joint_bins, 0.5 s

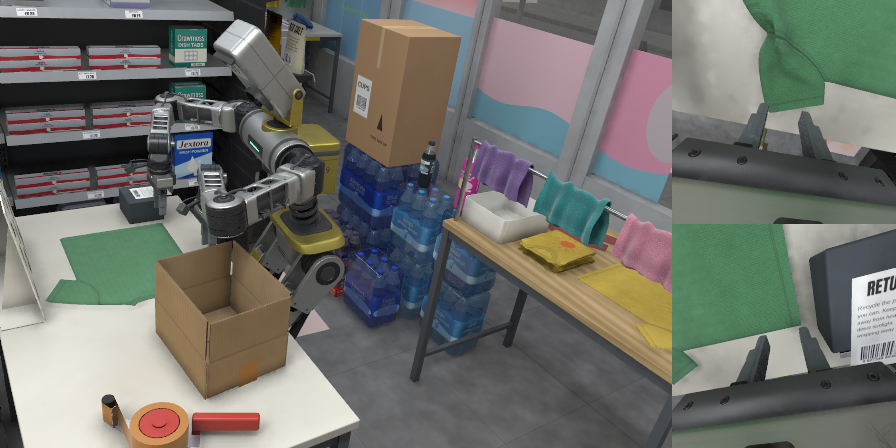R joints 83 51 -91 126 -98 87 -109, 342 -169 74, 0 0 -100, 8 -100 0, 39. L joints 88 33 -99 136 -98 85 -71, 264 86 75, 0 1 -100, 9 -100 -1, 40. Torso joints 353. Base. Camera 699 1537 956, -44 -77 -46, -89 44 12

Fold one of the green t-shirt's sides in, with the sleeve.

107 122 113 118 99 110 128 90 105 123 104 119 88 115 129 85 129 128 128 128
